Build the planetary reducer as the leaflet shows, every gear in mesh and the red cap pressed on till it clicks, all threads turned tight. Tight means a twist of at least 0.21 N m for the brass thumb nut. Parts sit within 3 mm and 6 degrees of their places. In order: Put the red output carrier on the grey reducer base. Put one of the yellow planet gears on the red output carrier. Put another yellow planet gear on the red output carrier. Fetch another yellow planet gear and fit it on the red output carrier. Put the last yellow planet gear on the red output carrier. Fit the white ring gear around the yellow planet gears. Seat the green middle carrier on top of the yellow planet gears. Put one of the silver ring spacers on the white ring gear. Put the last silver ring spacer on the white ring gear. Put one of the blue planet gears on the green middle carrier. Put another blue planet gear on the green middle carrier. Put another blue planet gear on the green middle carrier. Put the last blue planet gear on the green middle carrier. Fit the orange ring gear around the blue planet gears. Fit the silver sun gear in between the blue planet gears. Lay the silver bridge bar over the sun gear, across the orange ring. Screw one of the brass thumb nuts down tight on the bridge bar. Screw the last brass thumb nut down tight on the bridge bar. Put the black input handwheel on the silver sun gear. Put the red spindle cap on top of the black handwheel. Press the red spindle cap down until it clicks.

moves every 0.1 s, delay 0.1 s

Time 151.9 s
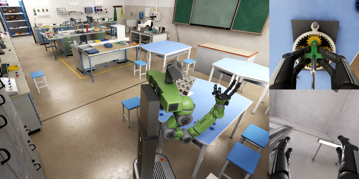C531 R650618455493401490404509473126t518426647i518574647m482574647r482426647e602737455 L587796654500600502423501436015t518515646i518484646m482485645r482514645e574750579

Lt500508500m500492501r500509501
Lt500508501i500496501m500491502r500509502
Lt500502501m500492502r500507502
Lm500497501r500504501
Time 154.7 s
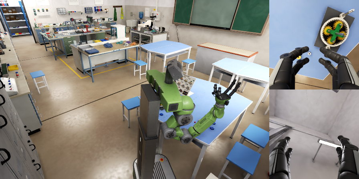C531 R650618456493401490404509473126t518426647i518574647m482574647r482426647e602737455 L588776684499600498447498415029t518522647i518478647m482478647r482522647e578731611

L479528531503485499500
L467526521503486500500
L466525507502489500500
L475520495502492500500
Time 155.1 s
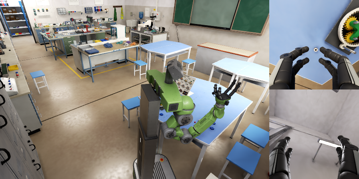C531 R650618456493401490404509473126t518426647i518574647m482574647r482426647e602737455 L581788698499600498466498406029t518522647i518478647m482478647r482522647e574725621

L486514490
hold
hold
hold
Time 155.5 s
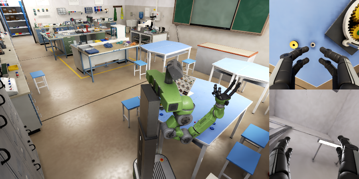C531 R650618455493401490404509473126t518426647i518574647m482574647r482426647e602737455 L574794696499600500473499404029t518522647i518478647m482478647r482522647e571729619

hold
L498506499500492499500r500501500
L498513499500485499500
L499516499500482499500
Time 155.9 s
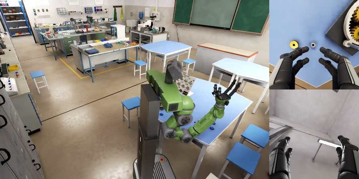C531 R650618456493401490404509473126t518426647i518574647m482574647r482426647e602737455 L574795696500600500477500403029t518522647i518478647m482478647r482522647e571729619

L499516500501483500500
L499515500501489500500
L499514499
L499509499
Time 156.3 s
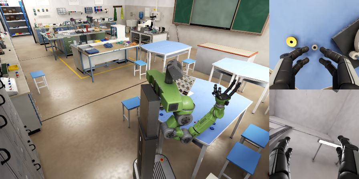C531 R650618456493401490404509473126t518426647i518574647m482574647r482426647e602737455 L574802696500600500499500400029t518522647i518478647m482478647r482523647e571729620

L499505498
L499501499m500499500
hold
hold
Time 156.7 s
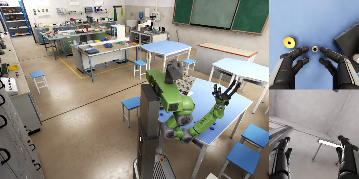C531 R650618455493401490404509473126t518426647i518574647m482574647r482426647e602737455 L574805696500600500500500400029t518522647i518478647m482478647r482523647e571728620

Lt500497500i500503500m500503500r500497500
Lt500492500i500508500m500508500r500491500
Lt500498500i500502500m500502500r500497500
Lt500495499i500508498m500507498r500492498
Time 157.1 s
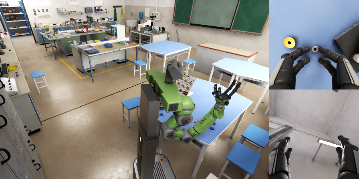C531 R650618455493401490404509473126t518426647i518574647m482574647r482426647e602737455 L574805696500600500500500400020t518518647i518482647m482482647r482519647e571728621

L500501498t500492497i500513496m500512496r500487496
Lt500490496i500514495m500514495r500486495
Lt500492497
Lt500491497i500511496
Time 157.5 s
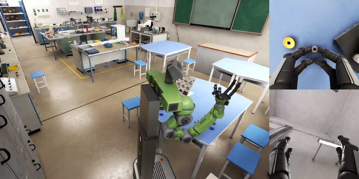C531 R650618455493401490404509473126t518426647i518574647m482574647r482426647e602737455 L574805696500600500499500400012t518515645i518487645m482493643r482507643e571728620

Lm500503499r500497499
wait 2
L499495499
L499489499
L499481499
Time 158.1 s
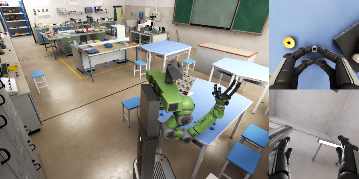C531 R650618456493401490404509473126t518426647i518574647m482574647r482426647e602737455 L574804696500600500500500400012t518514646i518486646m482493643r482507643e571728620

L497475498
L490468499500501500500
L484464497
L481461491499502500500
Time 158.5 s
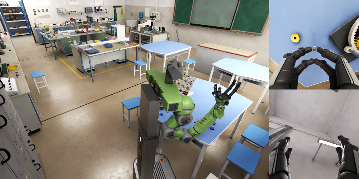C531 R650618455493401490404509473126t518426647i518574647m482574647r482426647e602737455 L571793696500600501499501400012t518514646i518486646m482493643r482507643e570730619

L482460483499503500500
L488463472500503500500
L497469463499503500500
L506481457499503500500
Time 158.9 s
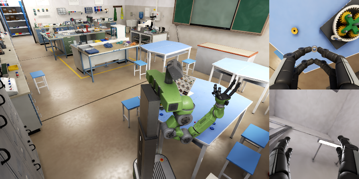C531 R650618456493401490404509473126t518426647i518574647m482574647r482426647e602737455 L565778688501600502495502400012t518514646i518486646m482493643r482507643e567733613

L512492456499503500500
L512508462498503500500
L508518474
L504521486498501500500
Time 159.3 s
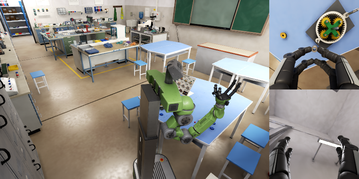C531 R650618455493401490404509473126t518426647i518574647m482574647r482426647e602737455 L570776671501600502491502400012t518514646i518486646m482493643r482507643e568740600

L501516495
L500509499
hold
hold
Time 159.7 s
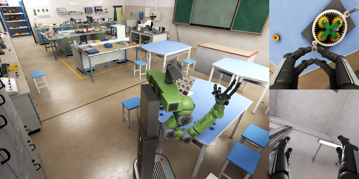C531 R650618456493401490404509473126t518426647i518574647m482574647r482426647e602737455 L570782670501600500491500400012t518514646i518486646m482493643r482507643e569744596

hold
hold
hold
L498501498
L497503497
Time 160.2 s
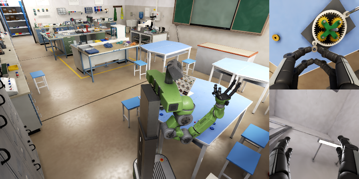C531 R650618455493401490404509473126t518426647i518574647m482574647r482426647e602737455 L570782670501600500491500400012t518514646i518486646m482493643r482507643e569744596

L498505497
L499505498
L499505499
L499505499
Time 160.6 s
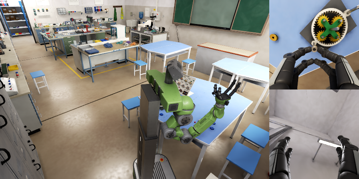C531 R650618455493401490404509473126t518426647i518574647m482574647r482426647e602737455 L570784669501600500491500400012t518514646i518486646m482493643r482507643e569745596

hold
hold
hold
L500506499
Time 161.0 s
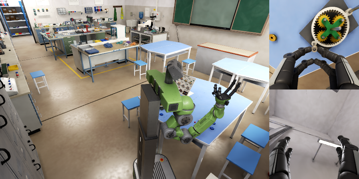C531 R650618456493401490404509473126t518426647i518574647m482574647r482426647e602737455 L570786669501600500491500400012t518514646i518486646m482493643r482507643e569746595

L500513499t500493498i500512495
L499515499
L499515499
L499512499
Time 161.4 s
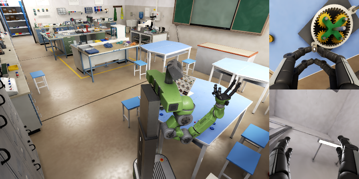C531 R650618455493401490404509473126t518426647i518574647m482574647r482426647e602737455 L570790669501600500491500400012t518515646i518486646m482493643r482507643e569748595

L499509498
L499507499
L499507499
L499504499
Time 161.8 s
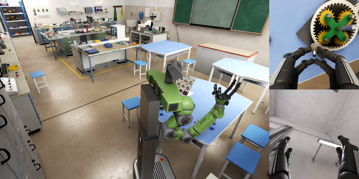C531 R650618455493401490404509473126t518426647i518574647m482574647r482426647e602737455 L570795669501600500491500400012t518514646i518486646m482493643r482507643e569749594

hold
hold
Lt500494498i500509497r500498499
Lt500498499i500503499m500501500r500499500
Lt500501500i500499500m500499500r500501500
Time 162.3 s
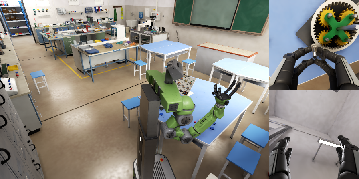C531 R650618455493401490404509473126t518426647i518574647m482574647r482426647e602737455 L570796669501600500491500400012t518514646i518486646m482493643r482507643e569750594

Lt500502500i500499500m500499500r500501500
Lt500502500i500499500m500498500r500502500
Lt500503500i500498499m500497500r500503500
Lt500506501i500495500m500493501r500507501
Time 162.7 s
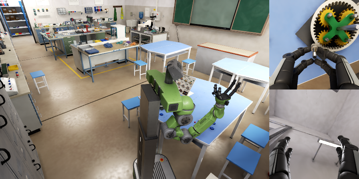C531 R650618455493401490404509473126t518426647i518574647m482574647r482426647e602737455 L570796669501600500491500400015t518515646i518484646m482492643r482508643e569750594

Lt500507501i500495500m500491502r500509502
Lt500508501i500496501m500491503r500509503
Lm500493502r500507502
Lt501505501
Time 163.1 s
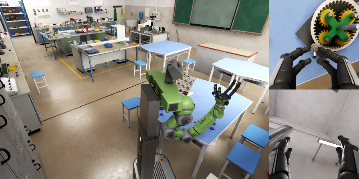C531 R650618456493401490404509473126t518426647i518574647m482574647r482426647e602737455 L570796669501600500491500400025t518521646i518480646m482484645r482517645e569750594

Lm500497501r500503501
hold
Lt500502501
hold
Lt500501501
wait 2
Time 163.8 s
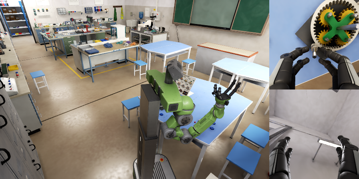C531 R650618455493401490404509473126t518426647i518574647m482574647r482426647e602737455 L570796669501600500491500400028t519523647i518479646m482479647r482521647e569750594

Lt500501501
Lt500500501
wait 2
L500501499
hold
L500498499
L500493499
L500486499t500500499
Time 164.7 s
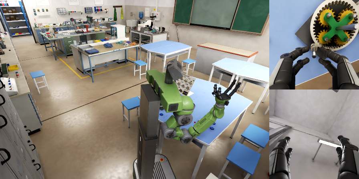C531 R650618455493401490404509473126t518426647i518574647m482574647r482426647e602737455 L570796669501600500490500400028t519523647i518479646m482479647r482521647e569750594

L500480500t500499499
L500477499
L499476499
L499476499
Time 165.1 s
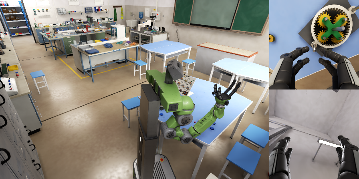C531 R650618455493401490404509473126t518426647i518574647m482574647r482426647e602737455 L570788669501600500491501400027t519522647i518479646m482479647r482521647e569748595

L499476500
L503476498499502500500
L508475495499504500500
L518475492500507500500
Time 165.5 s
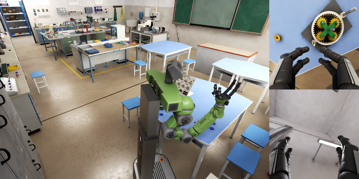C531 R650618456493401490404509473126t518426647i518574647m482574647r482426647e602737455 L571778669501600500489500401027t519522647i518479646m482479647r482521647e569743596

L530477487500510500500
L534482485500510501500
L528488488500507501500
L517493493
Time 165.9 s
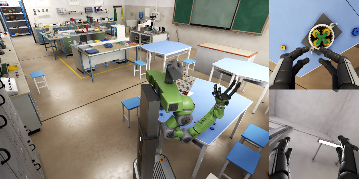C531 R650618455493401490404509473126t518426647i518574647m482574647r482426647e602737455 L583769664499600501476500403027t519522647i518479646m482479647r482521647e573736593

L506497497
hold
L499500499
hold
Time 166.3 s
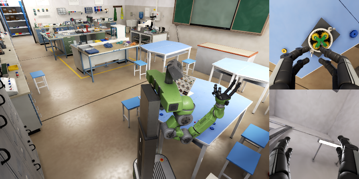C531 R650618456493401490404509473126t518426647i518574647m482574647r482426647e602737455 L586769663499600500475500403027t519522647i518479646m482479647r482521647e575734592

B498502500
B493506499
B486512497
B479519495
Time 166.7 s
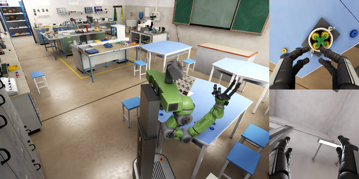C531 R649618456494401490404509473126t518426647i518574647m482574647r482426647e601737456 L585768664499600500475500403027t519522647i518479646m482479647r482521647e574734593

B472526494
B466531492
B460536491
B456540490
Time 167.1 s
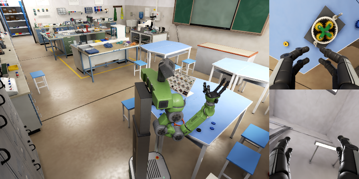C531 R632618463493401490404509475126t518426647i518574647m482574647r482426647e587737463 L573768672500600500473500404027t519522647i518479646m482479647r482521647e562734600

B452544490
B450546489
B448548489
B448548488
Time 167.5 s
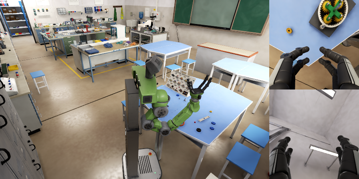C531 R608618475493401490403509478126t518426647i518574647m482574647r482426647e563737476 L555768686500600500470500405027t519522647i518479646m482479647r482521647e543734614

B448548488
B450546489
B452544490
B456540490
